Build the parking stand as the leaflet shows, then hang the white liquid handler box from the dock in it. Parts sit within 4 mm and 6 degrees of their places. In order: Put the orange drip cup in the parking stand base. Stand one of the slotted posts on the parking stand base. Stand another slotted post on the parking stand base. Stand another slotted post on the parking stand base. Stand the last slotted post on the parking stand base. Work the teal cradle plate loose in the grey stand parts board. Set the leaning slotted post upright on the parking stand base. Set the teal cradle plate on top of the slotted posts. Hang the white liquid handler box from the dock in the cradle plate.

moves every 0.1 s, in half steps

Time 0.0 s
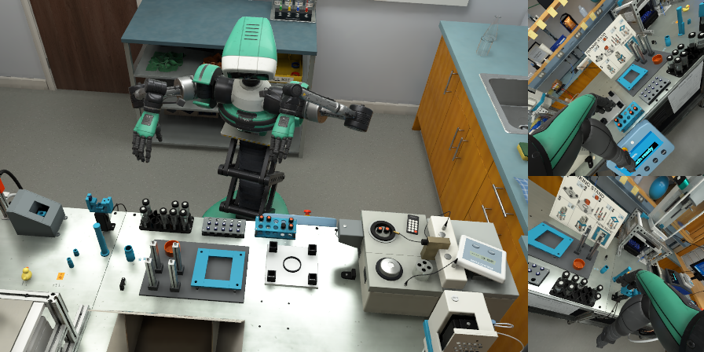C544 R408793581500600500472500404096t515488623i521606624m504606625r487607622l472604602e383796664 L521796589501600501528499596096t515512623i521394624m504394625r487393622l472396602e601788630

hold
R501496501 L501496501
R500486503e502484504 L500486503e497498495
R500472503e502470510 L500474503e494490492
R500460503e503458511 L500464503e495478493
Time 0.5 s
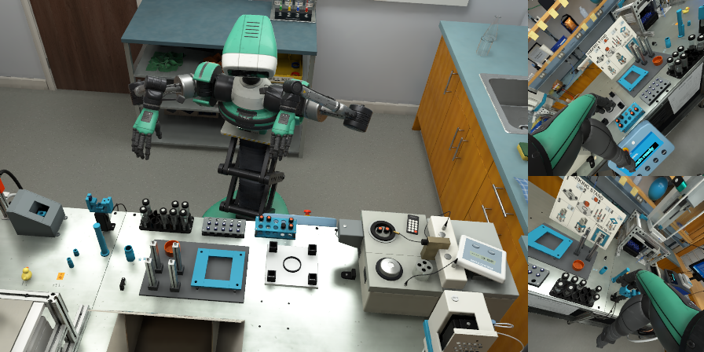C544 R408790581500600500472500404096t515488623i521606624m504606625r487607622l472604602e383792665 L521793589501600501528499596096t515512623i521394624m504394625r487393622l472396602e601787629

R502456504e506452511 L502456504e494470498
R500450503499500501500e508450509 L500450503e490470494
R500458500e507458507 L500458500e493474493
R501456499e507454507 L500456497e494468498
R501458499e505450510 L500458500499500499500e497462503
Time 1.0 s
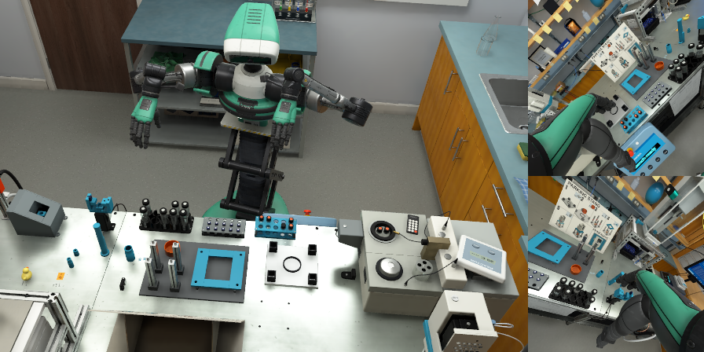C544 R409776581500600499472499404096t515488623i521606624m504606625r487607622l472604602e386779667 L521779590500600500528500596096t515512623i521394624m504394625r487393622l472396602e598779628

R500454500e505448510 L501456501e497462503
R499456501e505450510 L500456503e496462502
R500456500e506452508 L500456500e496462502
R499466499e505460507 L499464499e499468501
R500466500e503460505 L499464499e497470500
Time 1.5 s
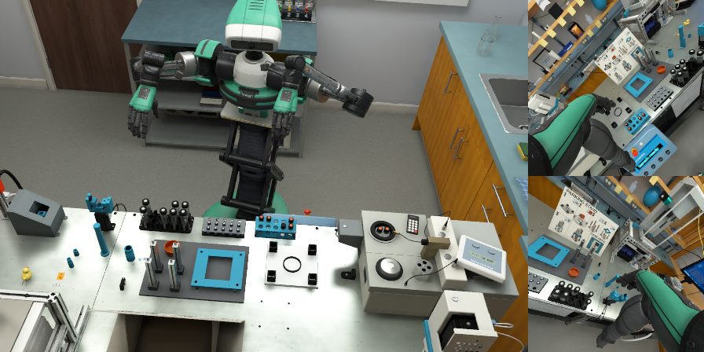C544 R409766581499600499472499404096t515488623i521606624m504606625r487607622l472604602e387766669 L522769590501600500528500596096t515512623i521394624m504394625r487393622l472396602e597769628

R500458500e505454507 L499460499e497464500
R500456500e506452505 L500458500e497462500
R500460500e504456504 L500460500e496466499
R501458499e504454504 L500458500e494464498
R501458499e504452504 L500458497e496464499
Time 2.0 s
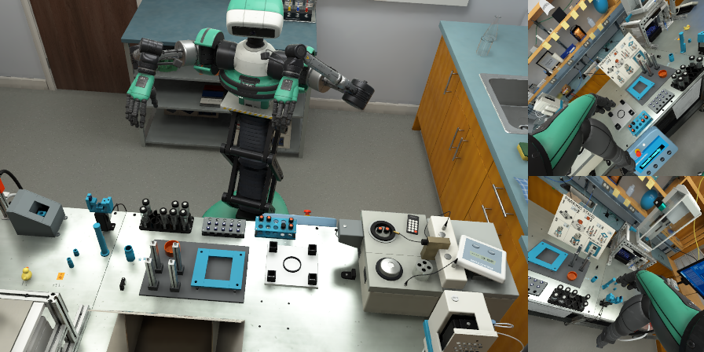C544 R409753581500600499472499404096t515488623i521606624m504606625r487607622l472604602e389754670 L521757590501600500528500596096t515512623i521394624m504394625r487393622l472396602e596759628

R500462500501500499500e502456504 L500460497e496466499
R499462499e502456504 L500460500e494466498
R499456499e502452504 L500458500501500501500e493466496
R500460500e500454506 L500462500e494468498
R500470500e498462506 L500470500e496474496
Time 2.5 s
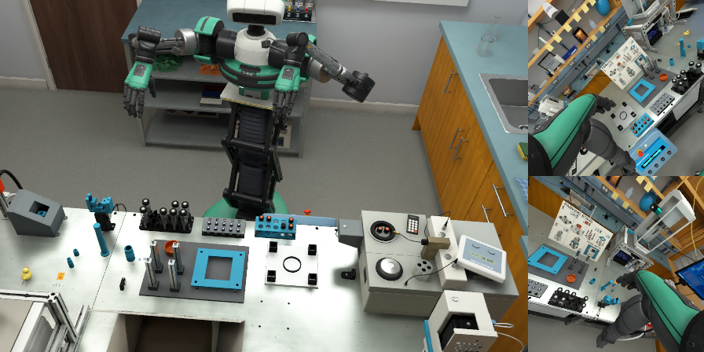C544 R409744581500600500472500404096t515488623i521606624m504606625r487607622l472604602e389741671 L521747589500600501528500596096t515512623i521394624m504394625r487393622l472396602e594750627

R500482500e497474503 L500480500e494486495
R500490500e499486501 Le493496493
hold
R499500499
hold
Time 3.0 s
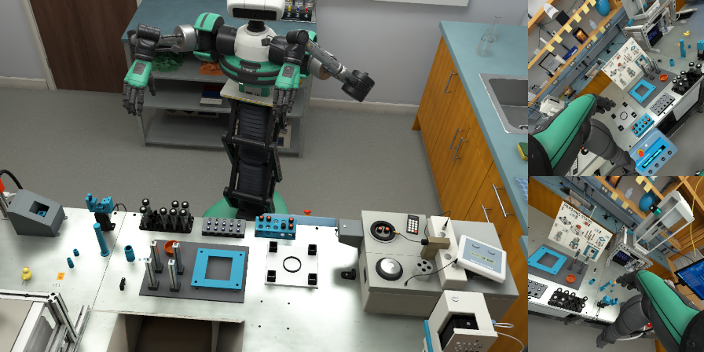C544 R408742581500600500472500404096t515488623i521606624m504606625r487607622l472604602e389738672 L521745589500600501528499596096t515512623i521394624m504394625r487393622l472396602e594749627

hold
hold
B502499499
B506498498
B512496496
L495500493501500499500 B517494494
